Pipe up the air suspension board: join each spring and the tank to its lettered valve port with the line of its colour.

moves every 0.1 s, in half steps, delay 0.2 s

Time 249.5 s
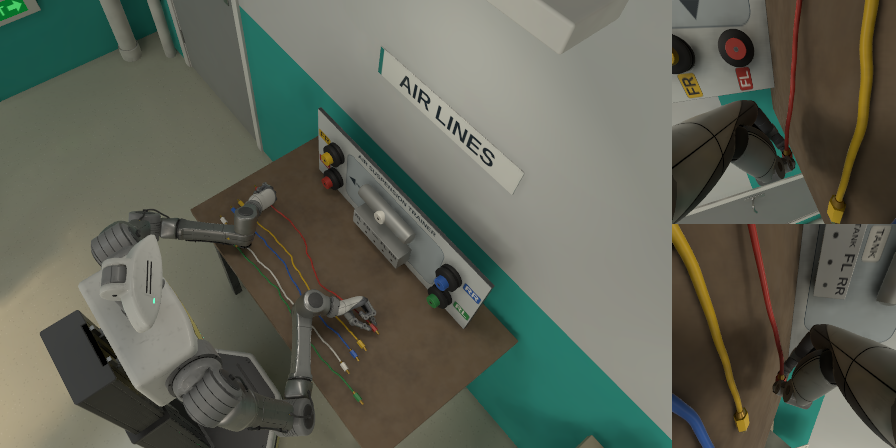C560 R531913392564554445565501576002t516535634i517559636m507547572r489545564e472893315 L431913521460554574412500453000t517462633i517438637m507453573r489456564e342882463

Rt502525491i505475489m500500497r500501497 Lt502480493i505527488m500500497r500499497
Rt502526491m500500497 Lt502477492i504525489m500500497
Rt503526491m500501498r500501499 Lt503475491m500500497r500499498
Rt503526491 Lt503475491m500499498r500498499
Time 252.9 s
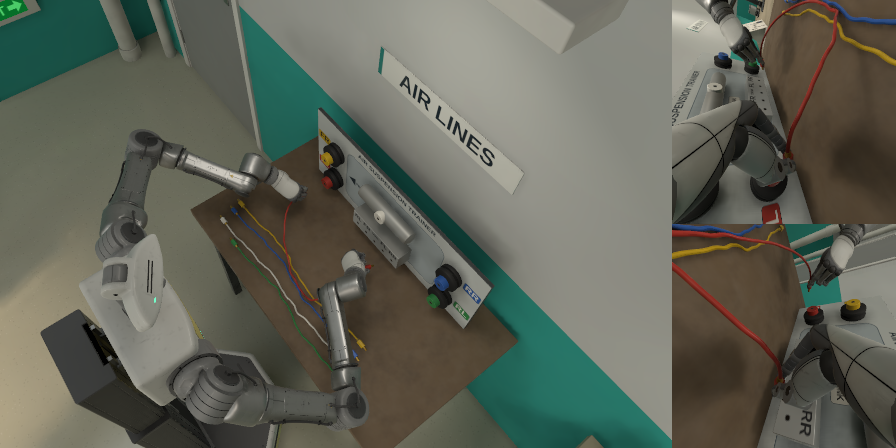C560 R526899440552579532447501585003t516535634i518558636m507549567r489547560e511861317 L473898510544579542433499574002t516464634i517441636m507451568r489453560e356818502

R520494525501486504500t505539481 L531492503494516502500t505462482e544518497
R522498521500494503500t505539481 L528496506496510501500t505462482e532526495
R517498515500496503500t505534485i507466482 L519498508t505467485i507534482m500500499
R512496508t503527490i505473488m500500499r500501499 L512498506t503474490i505526488m500499498r500500499
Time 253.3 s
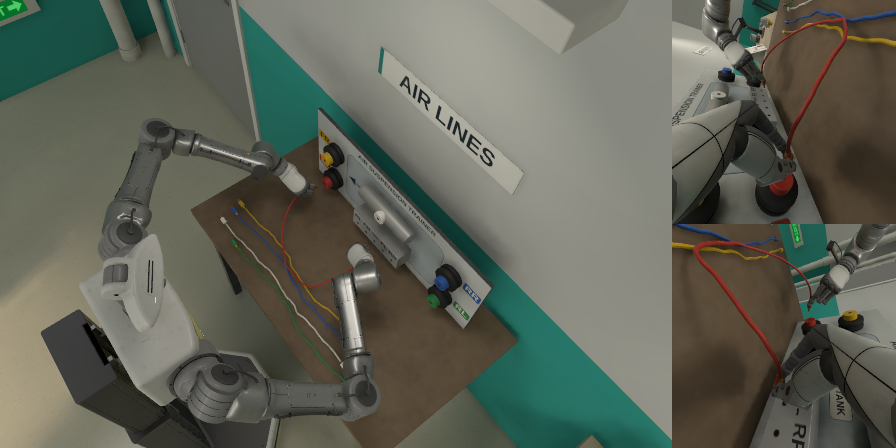C560 R530899446544581538436498577003t516535634i518558636m507549567r489547560e515853323 L480896512549581532443502582002t516464634i517441636m507451568r489453560e365818502

R507498502t502520494i503481492 L507498502t502481494i503519493
Rt503520494i504480492r500500499 Lt502481494
Rt503520494r500499500 Lt503481494m500501501
Rt503521493m500500501
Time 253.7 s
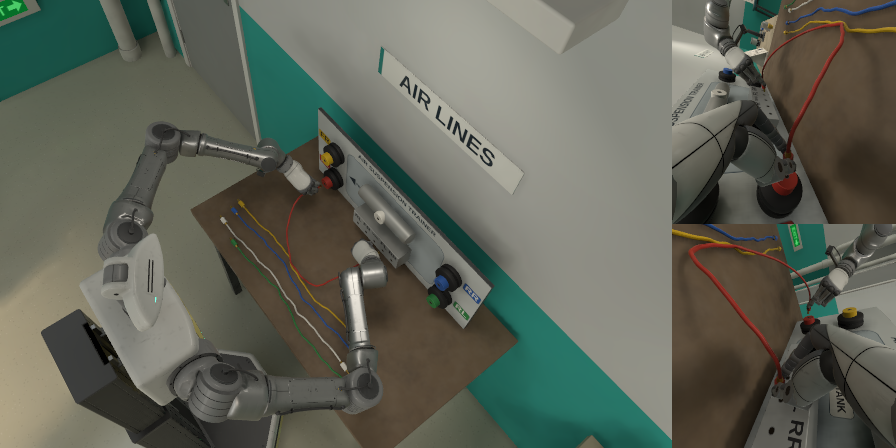C560 R532899448543581539435498576004t516534635i517559636m507549567r489548559e516851324 L482897514549581532444502582004t516465634i517440637m507450566r489453559e367819501

Rt502521493
hold
R500498497502502499500 L502498499498500501500
R504498502502504496500 L505498503
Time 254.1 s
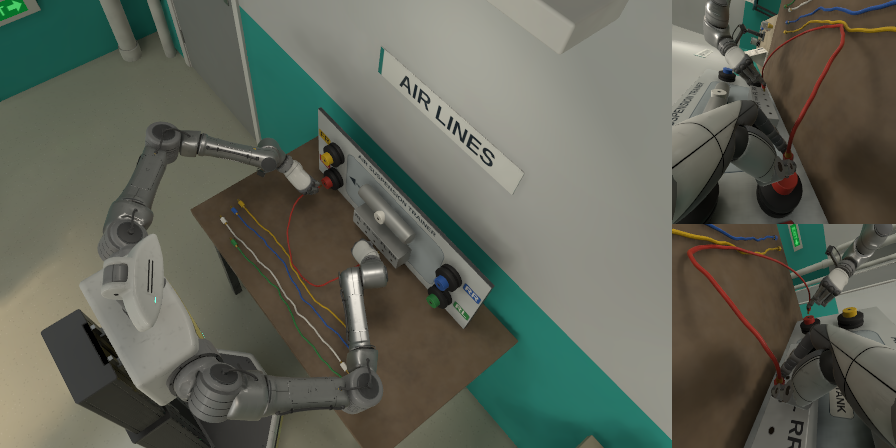C560 R532899448543581539435498576004t516534635i518559636m507549568r489547559e516851324 L482897514549581532443502582003t516465634i517440637m507452567r489453559e367819501

R508500506502504493500 L511498507498498504500
R512502508 L513498510
R511502507 L513498510
R509498505502500499500 L511498507502500499500
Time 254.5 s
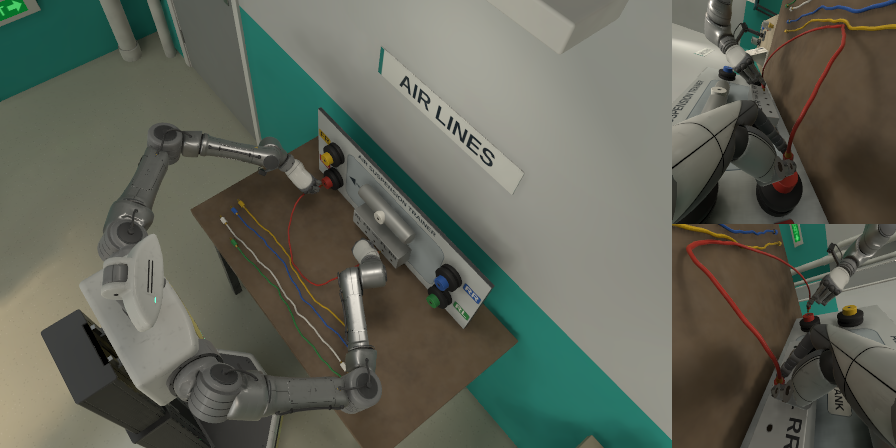C560 R534899450547579539437499578004t516534635i518559636m507549568r489547559e515853326 L484897515547583531443502582003t516465634i517440637m507452567r489453559e370820501

R508500504505500493500 L508500504503500495500
R503506500511500486500 L503504500511500486500
R497512497518500478500t503522492i503479491r500500501 L499510498518500478500t503479493i504521492r500500501
R497516497521500472500t504526490i504475488 L497514500523500474500t503475491i505525489e475526497
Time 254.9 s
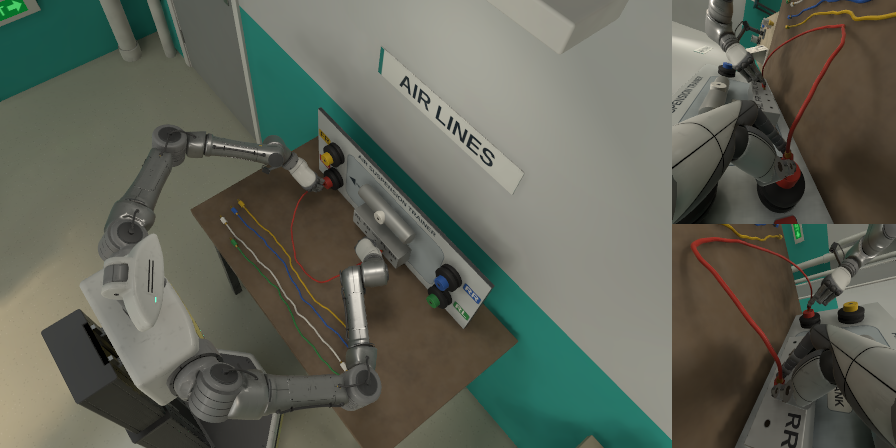C560 R536899451549577541437499578004t516534635i518559636m507549568r489547559e514855326 L486897517549581532443502582003t516465634i517440637m507452567r489453559e370822501

R499516498521498472500t505530488i505471486 L500516500521502472500t504471488i505529486e474532493
R502514499521498475500t505533486i506467483 L502514499520504474500t504468486i503533483
R506512501515498480500t505536484i507464481 L504508502516502479500t505465484i507536481
R510508502508498488500t506539481i508461478 L505504503508502488500t506462481i508539478
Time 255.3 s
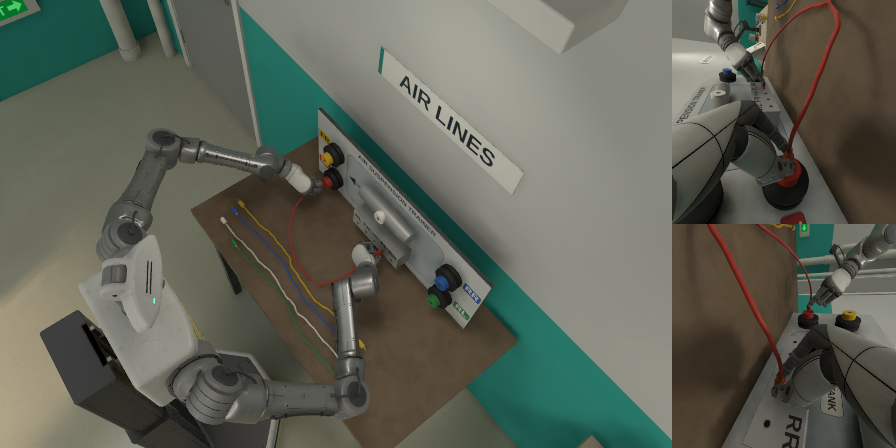C560 R536902451563558552436500577003t516535634i518559636m507549568r489547560e505867321 L486900517565562543444500583002t516464634i518440636m507452567r489453560e364828500

R508502504t506539481i508461477 L507500505t506462481
R507500502t506539481 Lt505462481
Rt506538481 Lt505463482
Rt506538481 Lt505463482
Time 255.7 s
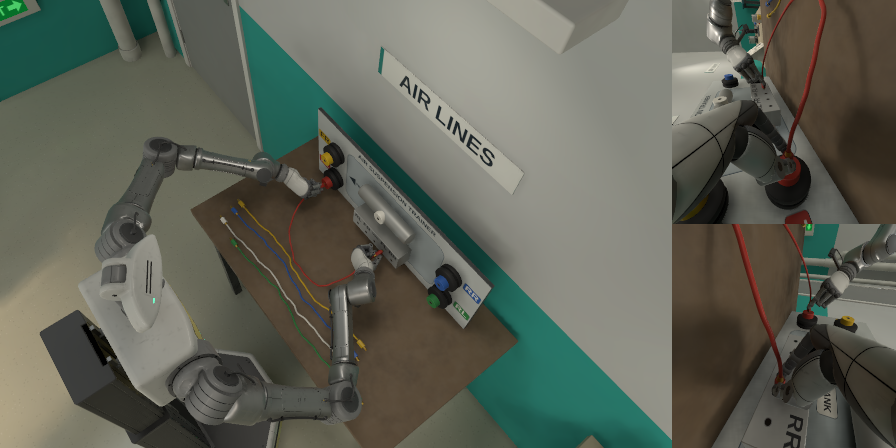C560 R537903451565553555436500576002t516536634i518559636m507549568r489547560e503870321 L487900518569557545445500584002t516463634i517440637m507452567r489453560e362833498

Rt506538481 Lt505463482
R506500501502498499500t506538482 L505498503t505463482
R503500500503498497500t506538482 L511498507502500499500t505463482
R502500499503500497500t506538482 L514498511t505463481
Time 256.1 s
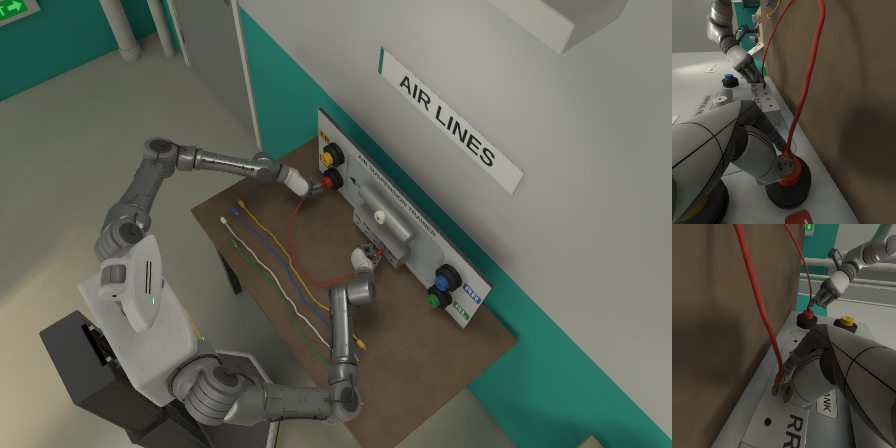C560 R537903451565552556435500576002t516536634i518559636m507549568r489547560e504870320 L487901518569557545445500584002t516463634i517440636m507452567r489453560e362834498

R500500497503500495500t506538481 L519498513503500497500t505463481
R500500497503498495500t506538481 L519498513t505463482
R503500500t505533485i507466482r500500499 L518498516503500497500t504464483i508541476
R507500505t505531487i507467484 Lt504465483i509541476
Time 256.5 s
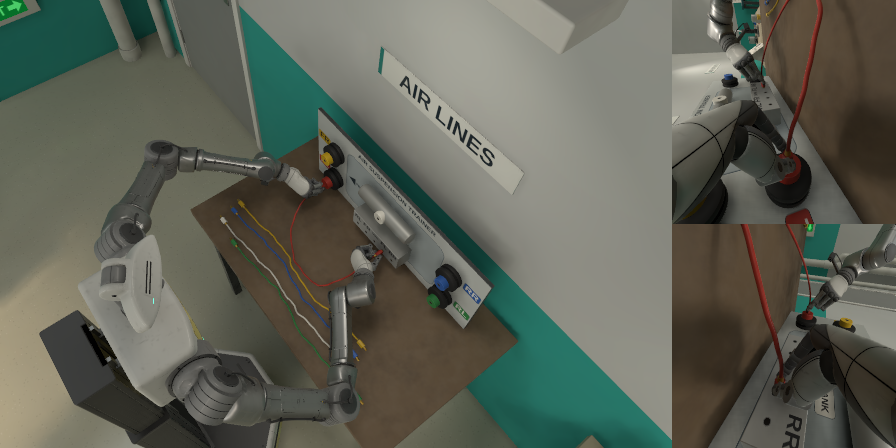C560 R536903451566549557434500575002t516536634i518559636m507549568r489547560e502871320 L488901519569556545446500584001t517462633i517439637m507452567r489453560e363836497

R512500508t505535484i507464480 L519498513t504465484
R520500512t506538481i509460477 L516498510t504466484
R525502515t506538482 L509498505t504466484
R525500515t505538482i509460476r500500501 L504498499t504465484
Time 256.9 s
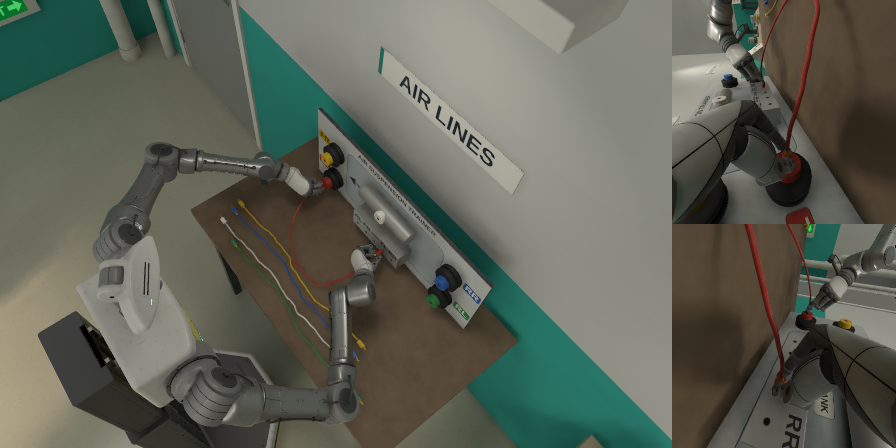C560 R537903452566549557434500575002t516536634i518559636m507549568r489547560e503870321 L488901519570556545446500584001t517462633i517439637m507452567r489453560e363837497

R520498512t505537482 L500496497t504465484
Rt505537482 L499496496t504465483
Rt505537482 L499496496t505464482
R518498506t505537482 Lt505464482
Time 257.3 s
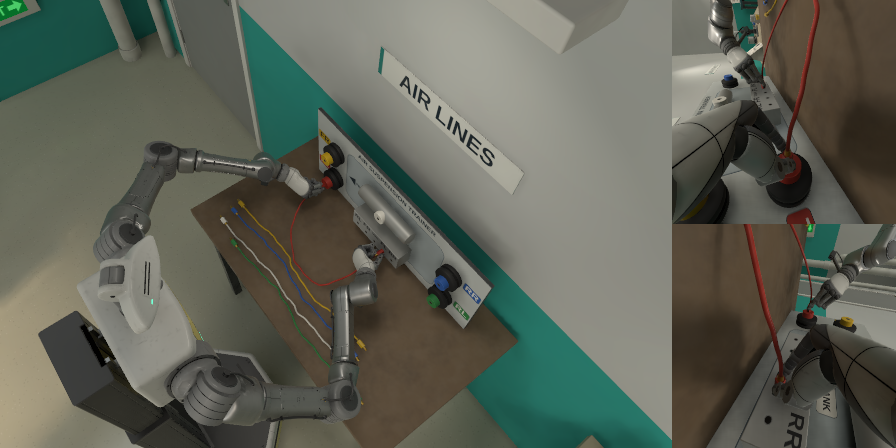C560 R538903452566549557434500576002t516536634i518559636m507549568r489547560e503870321 L488901518570555545446499584001t516463633i517440637m507452567r489453560e363836497

R511498501t505538482 Lt505464482
R504498499t505537482 Lt505464482
R500498497t505537482 Lt504464483
R498496494t505538482 Lt504464483i509541476
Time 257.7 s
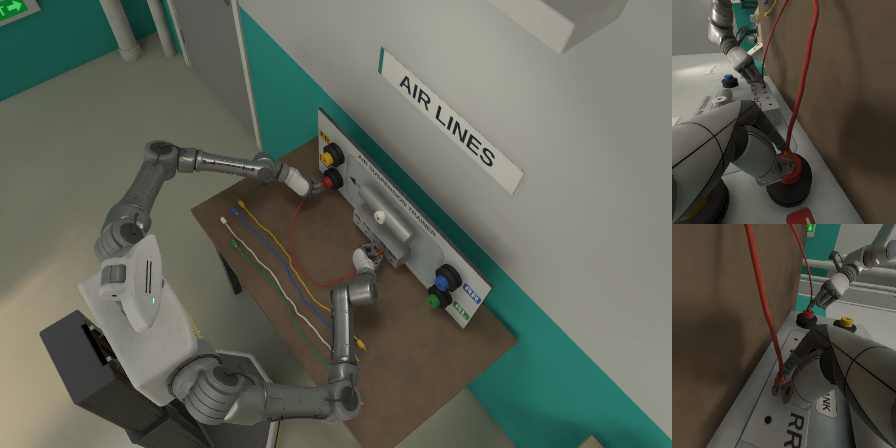C560 R538903452566549557434500575002t516536634i517559636m507549568r489547560e503870321 L488901519570555545446500584001t516463633i517439637m507452567r489453560e362836498

Rt505538482 Lt504464483
Rt505538482 Lt504464483
Rt505538482 Lt504464483
Rt505538482 Lt504464483
Rt503524491i505474488 Lt502477491i505527488
R499498496t501504499i501495499 Lt501496499i501505499
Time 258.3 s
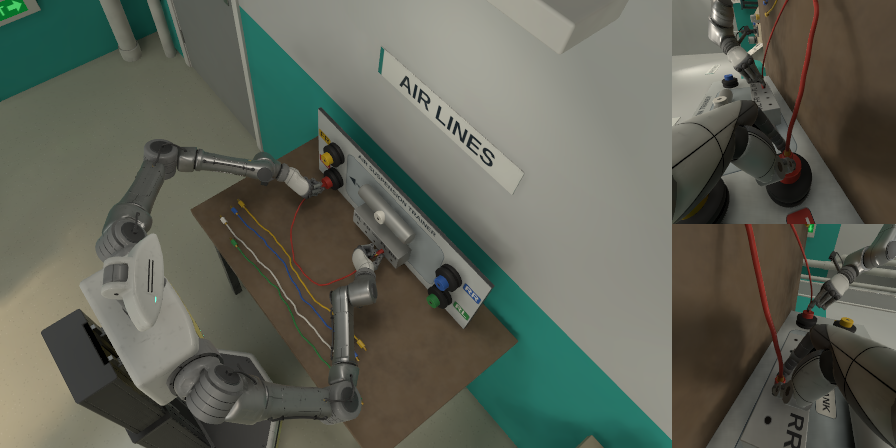C560 R538903452566549557434500575002t516536634i517559636m507549568r489547560e503870320 L488901519570555545446500584001t516463633i517439637m507452567r489453560e362835498

R501496494t500499500i500501500 L499496498t500501500i500499500
R501494494 L497494500
R501488494t500499500i500499499 L497488497t500501500i500500499
R496478493500502500500t500499500i500499499 L495478494498500501500t500501500
R494470489498504501500t499496500i499501499 L491468492498498504500t499504500i499498499e503456513
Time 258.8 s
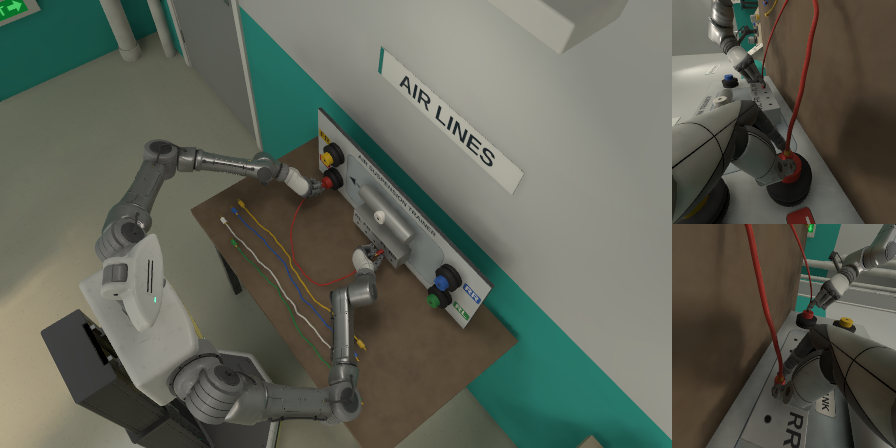C560 R538903452566549557434500575005t516535634i517563637m507549568r489547560e503870320 L487900519570555545446500584004t516464633i517436637m507452567r489453560e361835498

R492468484497508505500t499493500i499508498m500501503r500498504 L484464490495496509500t499507500i499492498m500500502r500502504e511428520
R489466480492514509500t499491500i499512499m500498507r500497507 L481462490490494516500t498510500i499489499m500501508r500501505e515416519
R488468476489518512500t498491500i499512500m500496507r500497507 L477464488486492524500t498510501i499490500m500501506r500501506
R487470472489522512500t499495500m500499507r500499506 L472470494487488526500t499506500m499501508r500501506e518418509
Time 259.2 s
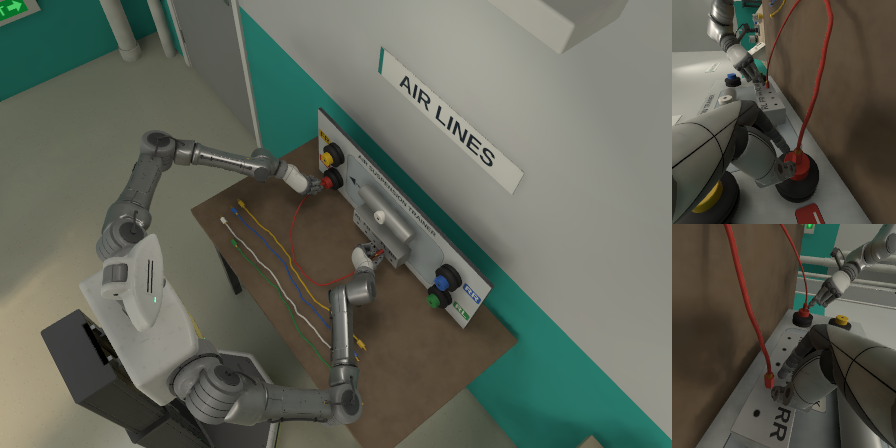C560 R537897449567552553438500578012t515530634i517566635m507549569r489545563e503870318 L485894518566560545444500583011t515469633i516432635m507452568r489454562e362820502

R489478470490522510500t500499500i500503500r500500504 L471478496491484520500t500502500i500498500m499500506r500501505e504444505
R487486472492520509500t500502500m500501504r500500503 L469488484493486513500t500499500r500502504e488484502
R488488469492520506500 L467492478495486509500t500498501e459534497
R487492459493526504500 L458496483501476507500m500500502e433578490
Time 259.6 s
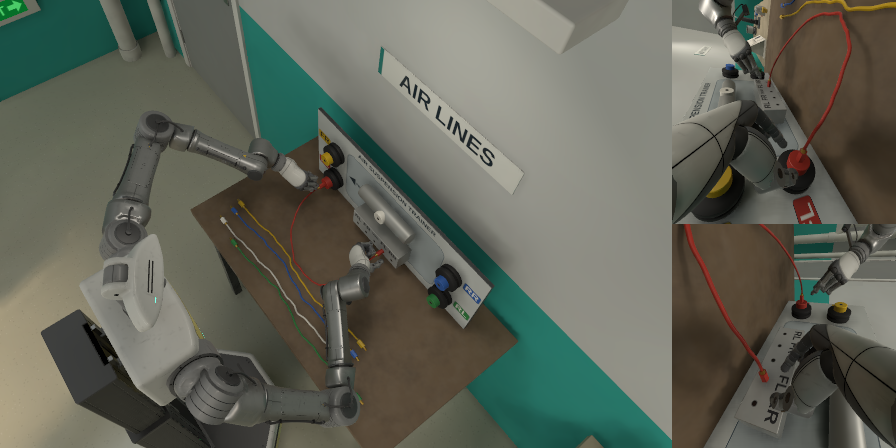C560 R535892443569561538450502587022t514524634i516576635m507547577r489543570e501873318 L478889517551573545437496577022t514476634i516424636m506453578r489456569e361807503

R485496450493530501500m499500501 L447498489508468504500t500499500
R484502446494532499500 L441504488511466501500
R484506443494532499500 L444508489513464500500
R487512443495532497500m500500501 L447512489512464498500
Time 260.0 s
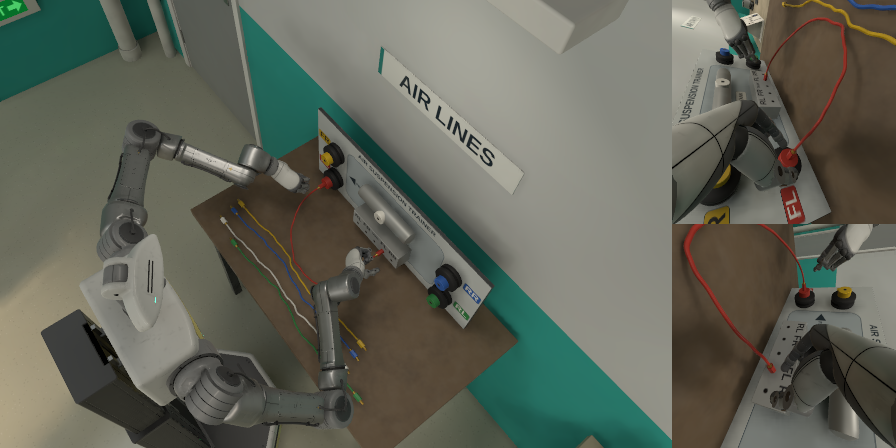C560 R531891432574564518471506596020t514525634i516576635m507547580r489543571e495879316 L466889514536574557422491562020t514474634i516424636m506453580r489457571e345824500

R489514445496532495500 L447516489512464498500
R488514448496532495500 L447518489512464498500
R488516448496532495500 L447518489513462497500
R488518448498532494500 L448520490513462497500
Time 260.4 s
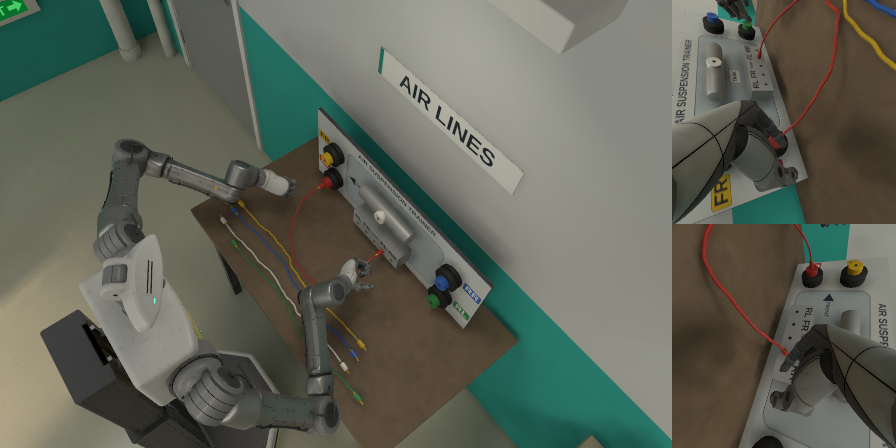C560 R529894419577563499494509599020t514525634i516576635m507547580r489543571e486886314 L454892513519569570408488537020t514474634i516424635m506453580r489457571e336838494

R488518448499530493500 L448522490512464498500
R490520449498530491500 L450524489512464498500
R490522449499532493500 L451524491510464497500
R490524449499532493500 L451526491510464497500
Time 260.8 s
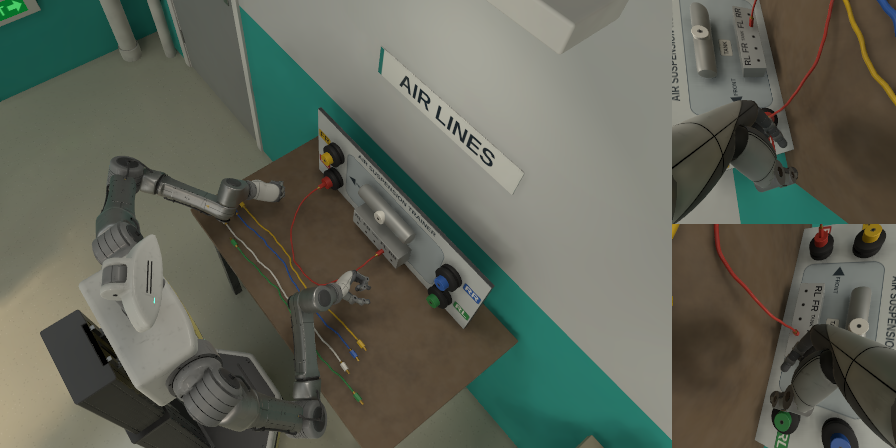C560 R527898407578560480518509598020t514525634i516576635m507547580r489543571e477891312 L442896512501563578401488510020t514474634i516424635m506453580r489457571e331850487

R490524449501530492500 L451528491509464498500e500562459
R491524451502530493500 L452528492509462498500
R494526451502530493500 L454530494509462498500
R494528451502532493500 L455532493509464498500
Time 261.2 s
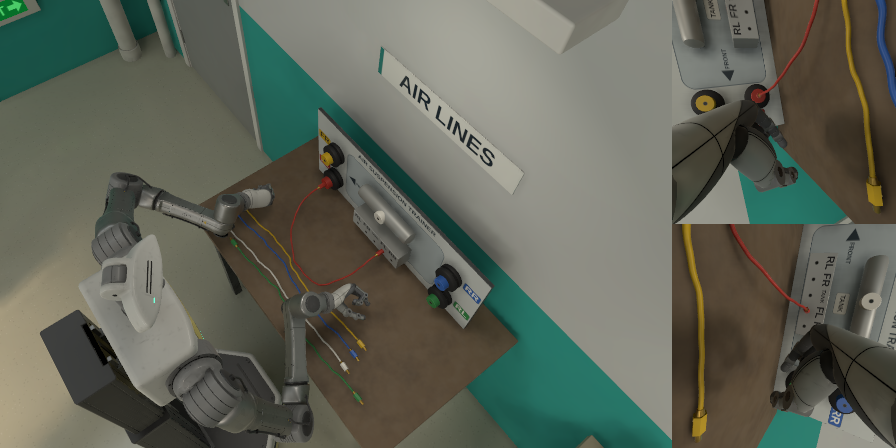C560 R524903396574557463540507591020t514525634i516576635m507547580r489543571e468895310 L430902512481558579402492482020t514474634i516424635m506453580r489457571e330862479

R492530455502532493500 L457534494509464498500
R493532457502530493500 L459536494507464496500
R494530461503528495500 L465534495505466496500
R496526470503522497500 L473528496504474499500
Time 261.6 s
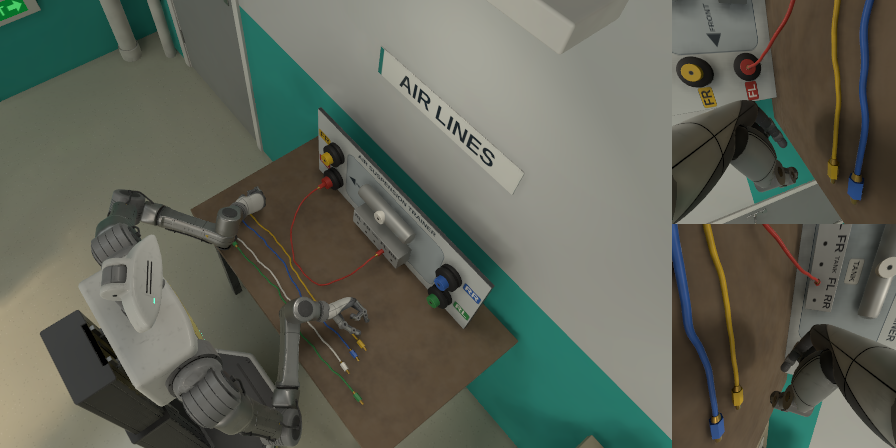C560 R523908387567554450558503581020t514525634i516576635m507547580r489543571e461898309 L421908511464555575409496459020t514474634i516424635m506453580r489457571e331872471

R499516480502514499500 L483518495504482499500
R498508488499508498500 L492510496
L497502497
R499500498500500500500
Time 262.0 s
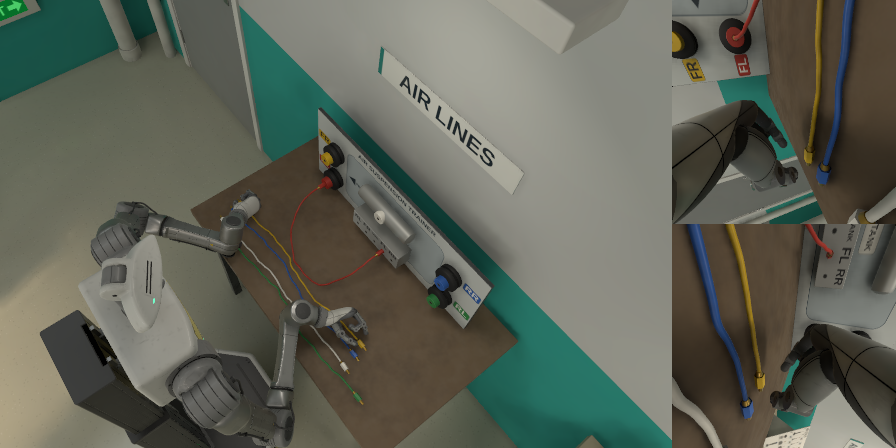C560 R522913381560554441569500572020t514525634i516576635m507547580r489543571e457899309 L415913510452554569418500443020t514474634i516424635m506453580r489457571e332876466

hold
Rt500501500i500499500 L500500497t500499500i500502500
R500508497500494500500t501504500i500496500 L500508497500508500500t501496500i500505500
R502520499501488502500 L500518497500516500500i500505500
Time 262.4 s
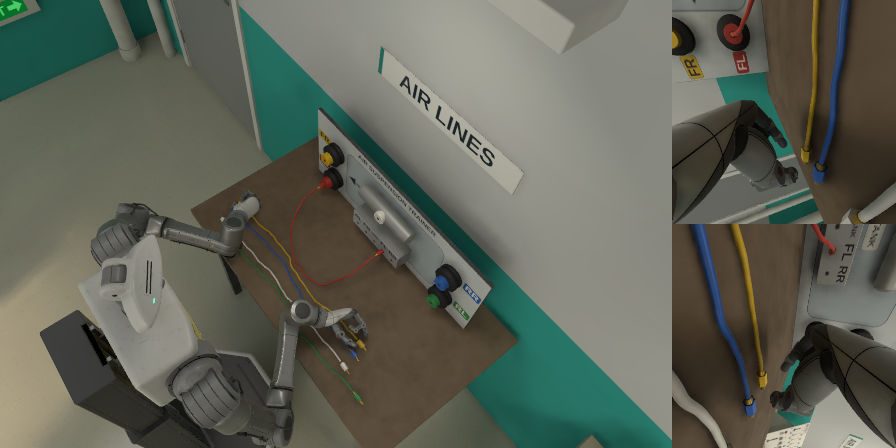C560 R522914381560554441570500572020t514526634i516576635m507547580r489543571e457899309 L415914510452554569417499444020t514474634i516424636m506453580r489457571e332876466

R500528497503486500500i500496500 L497528497500516500500t501496500i500506500
R500532497502488499500t501503500i500496500 L497532497500514500500t501496500i500506500e485490504
R500532497500492500500i500496500 L500532497i500506500
R500530500t501503500i500496500 L502528499500504500500t500497500i500506500
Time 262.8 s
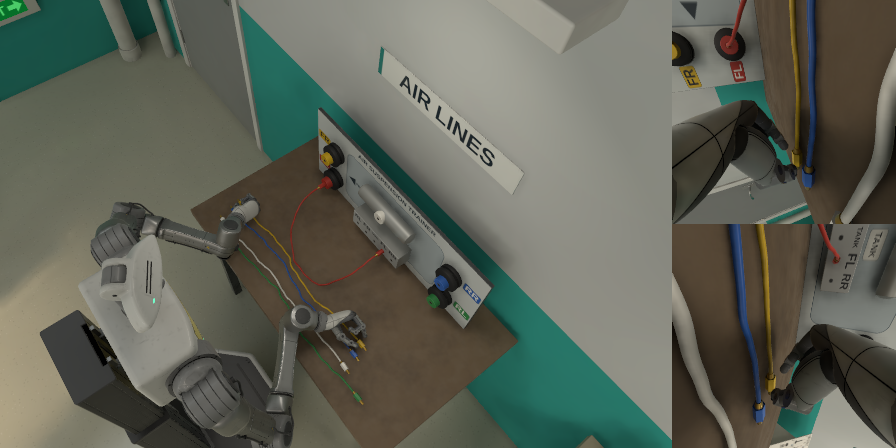C560 R522920381566554447563500578013t515530634i517571635m507547580r489543571e458899304 L415920510460553575411499454011t515469634i517431636m507453580r489457571e328875467

R500522500t500503500i500495500 L500522497t501497500i501506500
R500524497 L497524497t501497501i501506500
Rt501504500i501494500 Lt500497500i501508499
R500524497i501493499 L497524500t501496500i502509499
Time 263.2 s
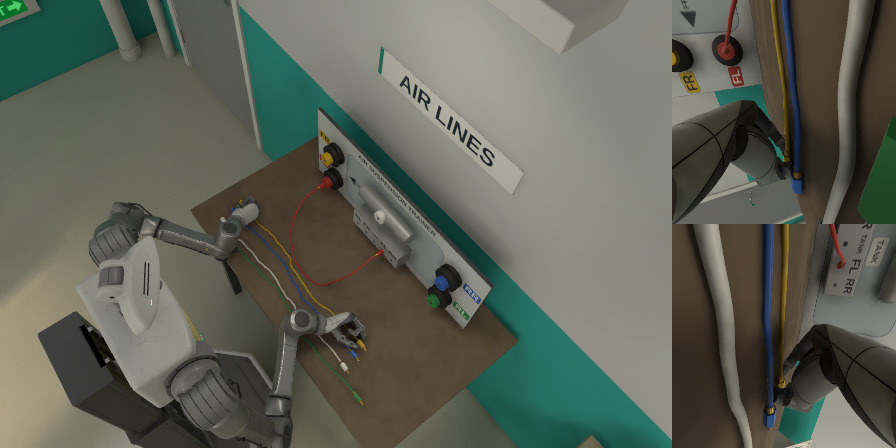C560 R522921381567553448562499579011t515531634i516569636m507547580r489543571e457899304 L416921510462552576411501454006t516466634i516434637m506453580r489457571e329875466

Rt501505500i501492499 Lt500499500i501508499
Rt501506500i501491499 Lt502481493i504523491m500500498r500500499
Lt504464483i508539479m500500496r500500497
Rt501508500i501490499 Lt507451472i512549466
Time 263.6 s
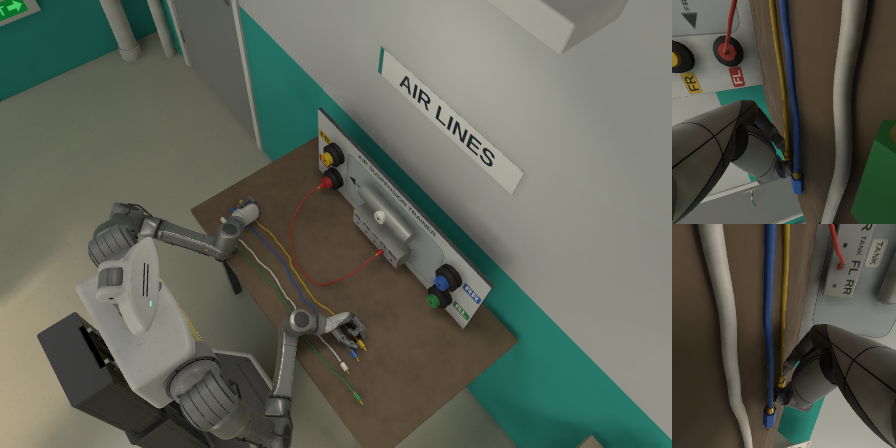C560 R522921381567553448562499579010t515531635i516568637m507547580r489543571e457899304 L416921510462552576411501455004t516465634i517436637m506453579r489457570e329875466

R502520496t502509499i502488498 L496520498t507454474m500500497r500500497
R502514496t502510499i502487498 L496514498t506455474i511549467m500500497r500500497
R502506496t502511499e503498495 L499506498t506457475i511549468m500500497r500500497
R500496497e505496496 L500494497t506458475m500500497r500499497
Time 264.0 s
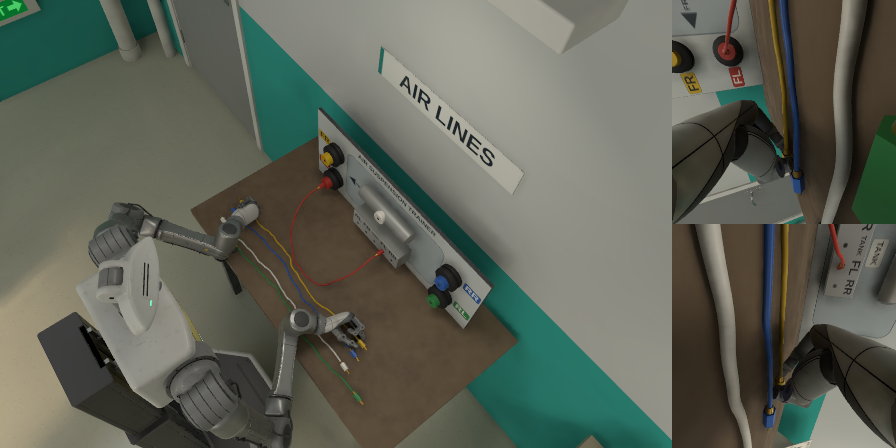C560 R522921382567553448562499579008t515533636i516567638m507547580r489543571e457899304 L416921510462552576411500455000t517460633i517435636m507453576r489457567e329875466

R497478500i502490498e504496502 L501478494t506459475m500500497r500499497
R494462502t503524492i505474491m500500498r500500499 L504460492t506459476m500500497r500499497
R491458502t505538483i508461481m500500496r500500497 L502456490t504465481i510546474m500500497r500499497
R493468501t504532486i506469486 L502466490t503473487i508540480m500500497r500499497
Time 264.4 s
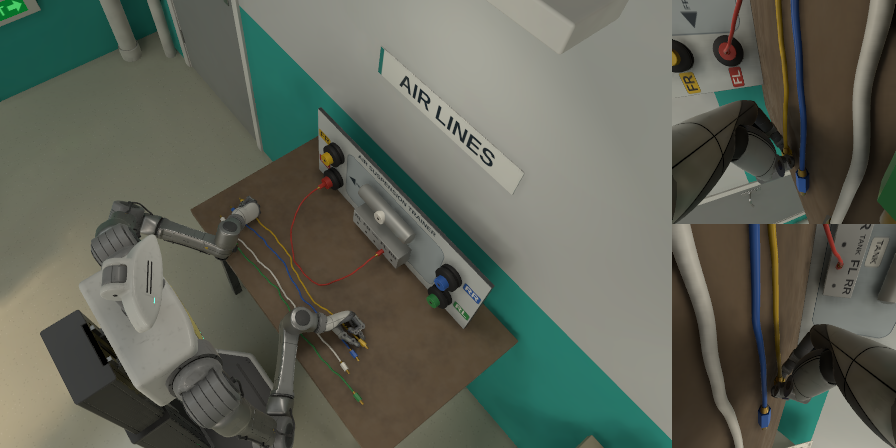C560 R522916382566554448562500578003t516535636i517560637m507547579r489543571e458899304 L417916510461554575411499455000t517458632i517434636m507453572r489456563e328874467

R497482500t504530488i505473489m500500497r500500497 L502482493t502480492i506532487m500500497r500499497
R500494500t504530488m500500497r500500497 Lt501482494i505529489m500500497r500499498
Rt504530488m500500497r500500497 Lt502479492i505526489m500499498r500498499
Rt504530488m500500497r500500497 Lt502476491i504524490
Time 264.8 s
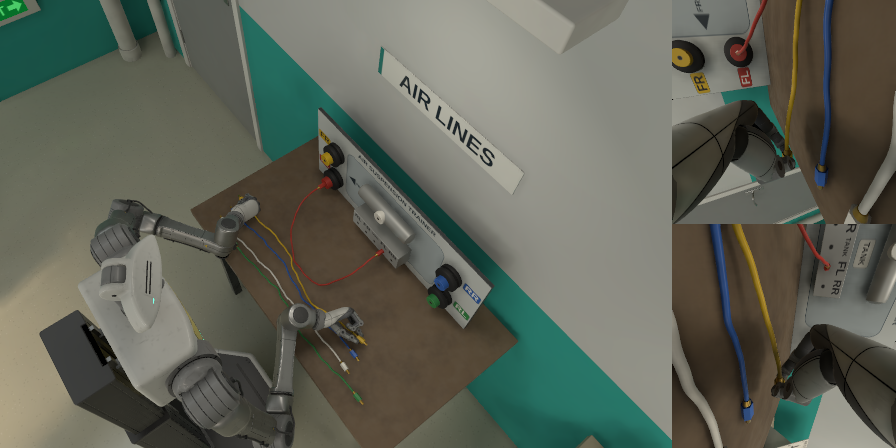C560 R521913383566554448562500578002t516536636i517560637m507547575r489543566e458899306 L417913509461554575411499454002t516463634i518438636m507452568r489454559e328873468

Rt504530488m500500497r500501497 Lt503474490r500499501
Rt504530488m500500497r500501497 Lt503475490
Rt504530488m500500497r500501497 Lt503475490
R497496503501498502500t504529489i505475490m500500497r500501498 L505494496499504498500t504477491i499522491
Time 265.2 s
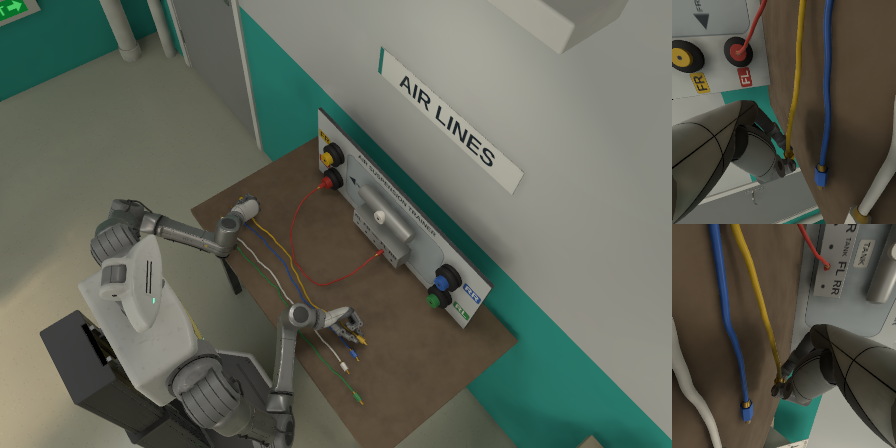C560 R521913383566554448562500578002t516535636i518560637m507547572r489544563e458899306 L417913509461554575411499454002t516463634i522438636m507452567r489453560e328873468

R492490512501492502500t504528489i504476490m500501498 L511486494497508500500t504478491i499521491
R486480527501484504500t504528490i504477491m500501498r500502499 L520472489496516501500t504478492i497521491
R480472539501476507500t504527490m500501499 L530460486493526501500t505480493i494521491e497468531
R476468550500470510500t503526491 L537454488491530502500t505480493e495458538
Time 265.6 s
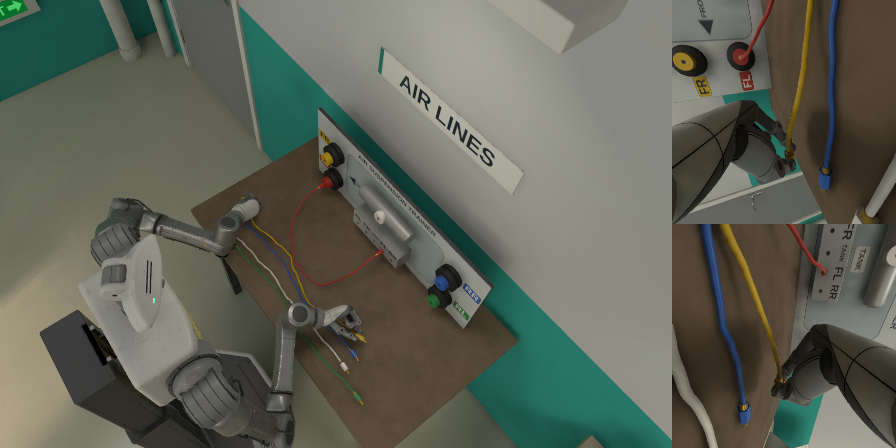C560 R519910387569556454555501583002t516536635i519560637m507548568r489546561e459898306 L420909507468556577407498463002t516462634i521438637m507452567r489453560e328871469

R476468556500468510500t504528490i503475490 L541452490491532502500t506475490i503523490e498454538
R478468559500468510500t504531487i503472487 L542450491490534500500t507471488i505526489
R478472559500468510500t505535485i505468485 L543450493490536500500t507468486i503530486
R481474559503468510500t506538483i507464482 L544450497490534500500t508465483i501534482
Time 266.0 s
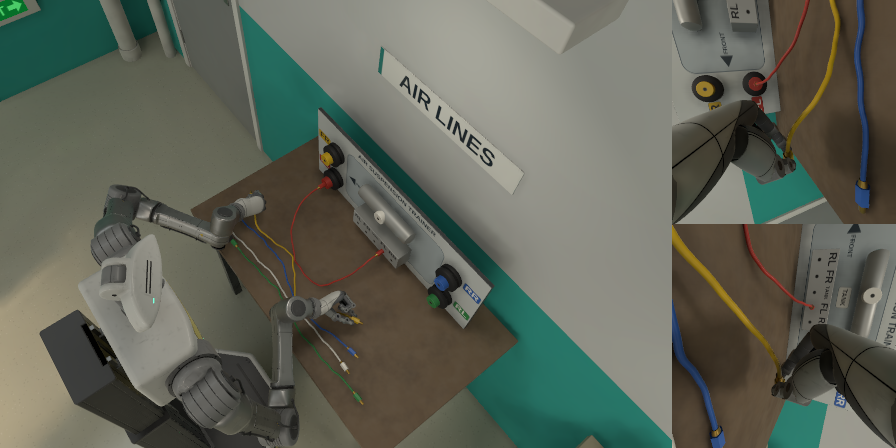C560 R514904401574561470534505594002t516536635i517560637m507548568r489547560e463897310 L430899506487561578401495487001t516462634i520438636m507452567r489453560e327861478

R482474561503466510500t507541480i508461479 L546450499488534502500t509463481i507536481
R485476561500466510500t507544477i509458476e541484528 L546450499488534502500t509461479i508538479
R485478561500468510500t507544478e542482530 L546450499490534500500t509462480
R487478563502468512500t507543478 L547452500490534500500t509462480
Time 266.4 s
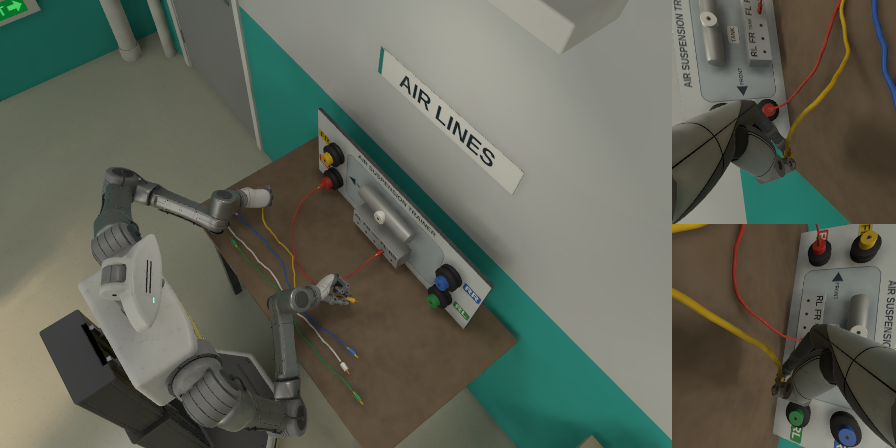C560 R511899416574566489509507599001t516537635i517560637m507548568r489547560e470894316 L441889506505566575401493513000t517461634i517438636m507452567r489453560e328849486

R488478564502466512500t507543478 L545450502490534500500t509463481
R491482564503468510500t507543478 L547452503488534502500
R493484565503468510500t507543478 L547454503488536502500t509462480i508537480
R496488565502468512500t507543478 L548454505488536502500
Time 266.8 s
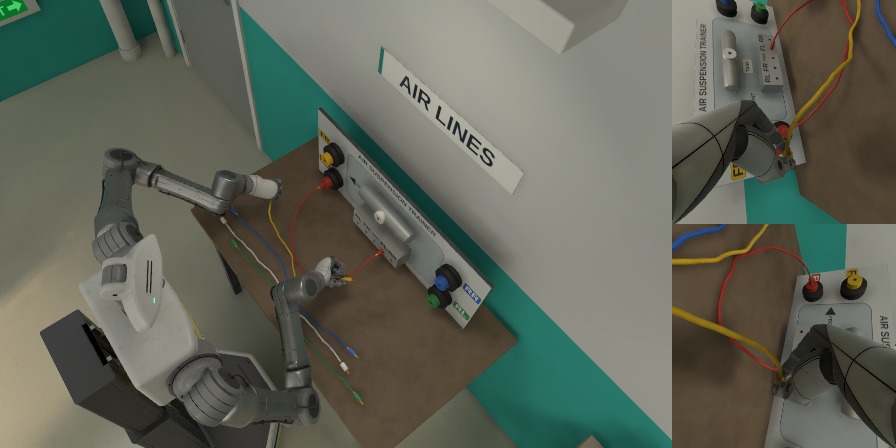C560 R508895429570571505487506599001t516537635i517560637m507548568r489547560e478890323 L451880506521571567407494535000t517461634i517438636m507452567r489453560e332835493

R501490564502468512500t507543478 L548454505488534502500
R505494566502466512500t507543478 L549452506490534500500
R509498565502466512500t507543478 L548454508490534500500
R515504563502468512500t507543478 L549454512488534502500
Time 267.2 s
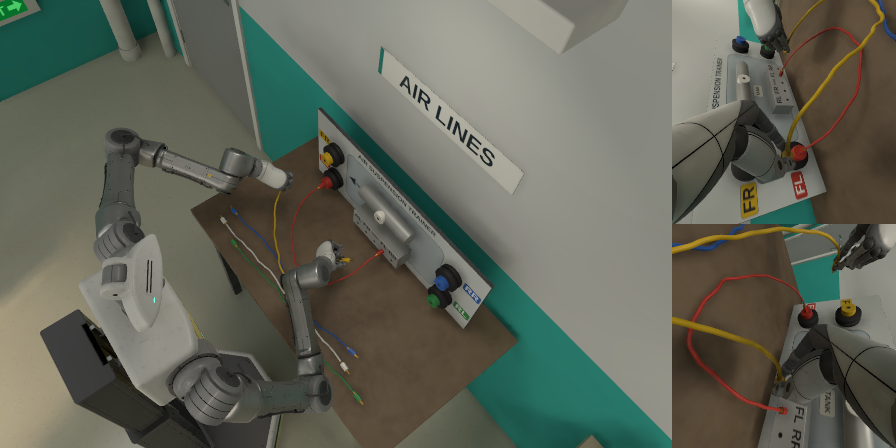C560 R507894445561576521463504593001t516537635i517560637m507548568r489547560e487882331 L462871507536576554419496559000t517461634i517438636m507452567r489453560e339818499

R522512559502468512500t507543478 L550456514490532503500
R530516553502470509500t507543478 L549462512491530502500
R535516543502474509500t507543478 L544470510491526502500
R532512533502484506500t507543478 L537478511493518501500
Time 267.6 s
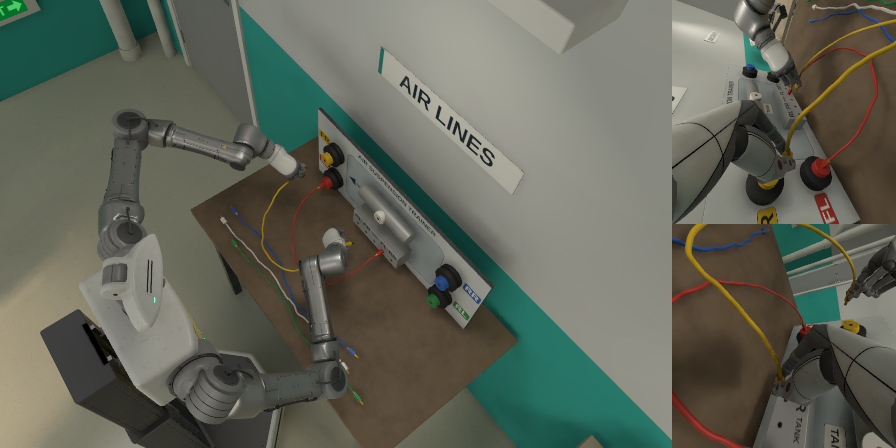C560 R511896459549580534442500582001t516537635i517560637m507548568r489547560e497872338 L474863510546580539436500577000t517461634i517438636m507452567r489453560e350804502

R530506524503492503500t507543478 L532488510496510501500
R523502515t507543478 L522494511t509466483i507534483
R515498509t507543478 L513496507t508473488i505527488r500500499
R507498502t506535484i507465483m500501499r500500499 L507498502t507481492i503519493m500499499
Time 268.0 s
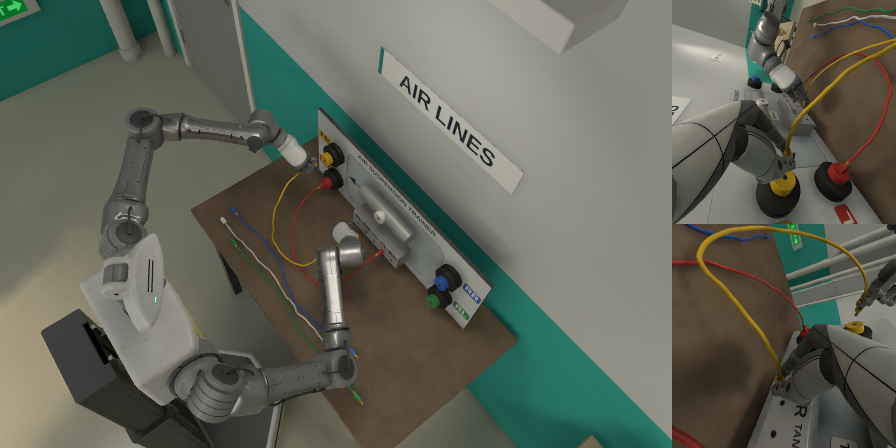C560 R518899466544581539436498576001t516537635i517560637m507548568r489547560e501866343 L481860514549581532443502582001t517461634i517438636m507452567r489453560e359806503

Rt505528490i505473489m500501498r500501498 Lt508481493i503518494
Rt504524492i504478492r500501499 Lt508481493
L499498496t508481493i503519493m500500501r500500501
Rm500500501r500500501 Lt507482494
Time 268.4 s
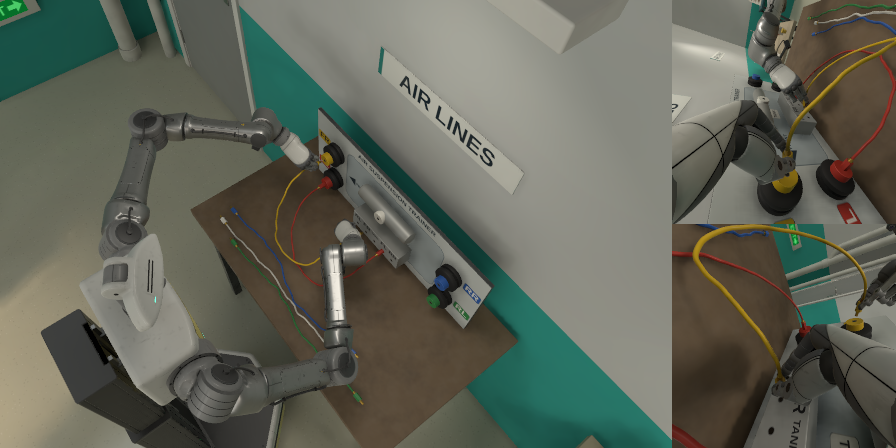C560 R518899467544581539436498577003t516536635i517561637m507549566r489547559e501866344 L482860514549581532443502582002t517461633i517436637m507451566r489453559e360806503

Lt507482494
Lt507482493
L499496496t508481493
Lt508481493
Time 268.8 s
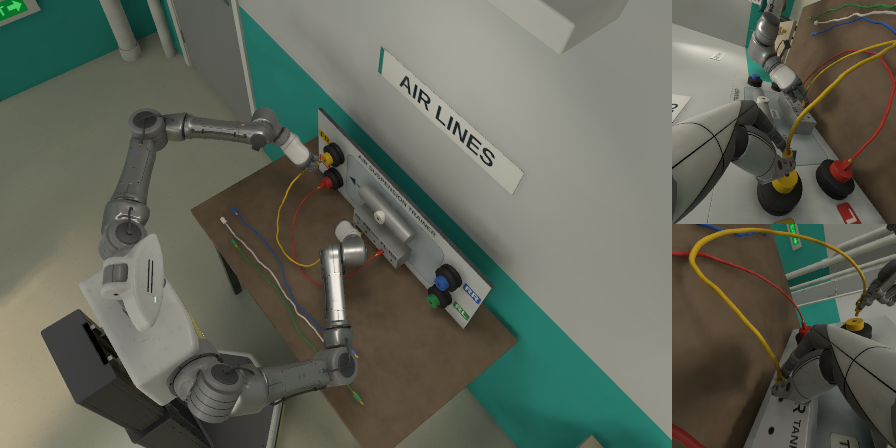C560 R518899467544581539436498577003t516537635i517561637m507549567r489547560e501866344 L482860514549581532443502582002t517461634i517436637m507451567r489453560e360806503

Lt508482493
L499498496t508482493
Lt508482493
R502498499498500501500 L500498497500502500500t508482493
R506498501495500504500 L503498503497506503500t508482493
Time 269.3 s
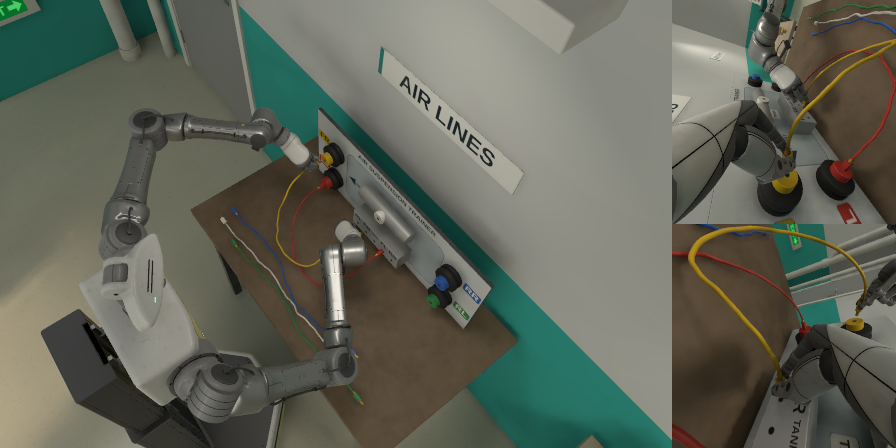C560 R518899467543581539436498577003t516536635i517561637m507549567r489547560e501866344 L482860514549581532443502582002t517461633i517436637m507451567r489453560e360806503

R511498501494500505500 L505500506494510505500t508482493
R514500504495500504500 L509502508494510502500t508482493
R513498507 L512500508496508501500t508482493
R511498507 L511498507t508482493
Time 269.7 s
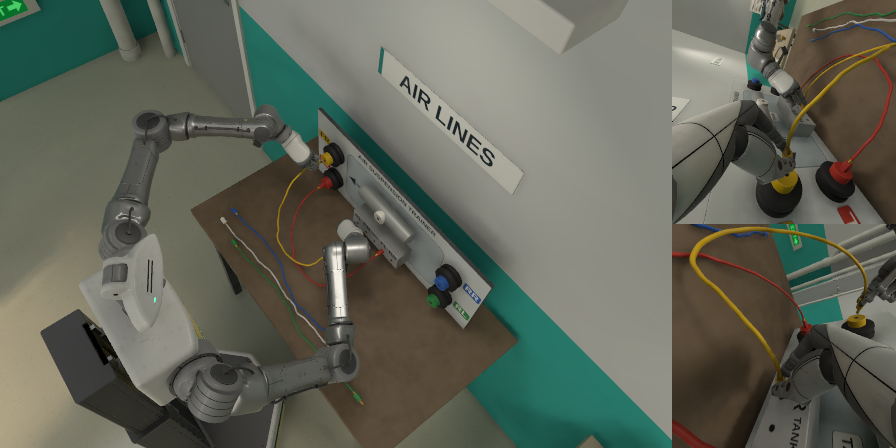C560 R521899468541584536436499577003t516536635i517561637m507549567r489547560e502863346 L484861516549583526448504586001t517461633i517436637m507451567r489453560e363808503

R508500504503500497500 L509498505t508482493e522500498
R504504499511500488500 L508500501503500497500t508482493
R502510496516500479500t505526490i504476490r500499500 L506502501506500492500t508482493
R499516496520498474500t505530488i505472488 L502508499513500484500t508482493
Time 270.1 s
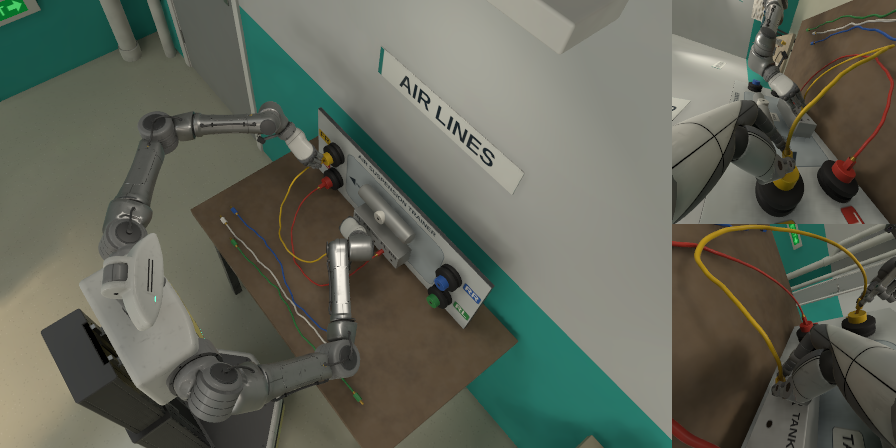C560 R522900469546580540436499577002t516537635i517561637m507549567r489547560e501863346 L486861517551582526450504586001t517461633i517436637m507451567r489453560e367809502

R500518497521498472500t506533486i506468485 L499510498518500478500t508482494
R502516499521498475500t506536484i506463482 L497514497520502474500t508481493i504522492
R506512501518498478500t507539481i508460479 L499514498520502474500t509477491i505526490
R510508502511498486500t507542478i509457476 L501512502518502478500t509473488i506529487
